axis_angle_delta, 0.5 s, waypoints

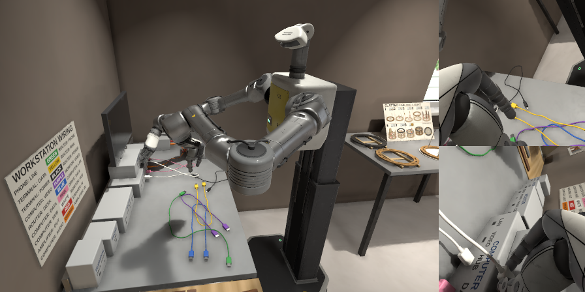R 747 -271 121, 54 2 -84, 0 100 2, 4, tips 16 36 134, 17 64 136, 7 49 68, -11 47 60. L 485 118 283, 8 -6 -100, 57 82 0, 19, tips 15 -26 134, 16 -76 135, 7 -47 80, -11 -43 71. Base. Camera 508 990 776, -13 -90 -42, -99 13 1

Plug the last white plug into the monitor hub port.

right position: 1.2 0.2 0.0; rotation: 0.19 -0.97 0.17 0.2; gripper: 0.0; thumb: 0.6 4.1 -2.1; index: 0.9 -4.1 -2.4; middle: 0.0 0.0 0.0; ring: 0.0 -0.1 0.0
left position: 0.0 0.0 0.0; gripper: 1.8; thumb: 0.0 0.1 0.0; index: 0.0 0.0 0.0; middle: 0.0 0.0 0.0; ring: 0.0 0.0 -0.1
base: 0.0 0.0 0.0
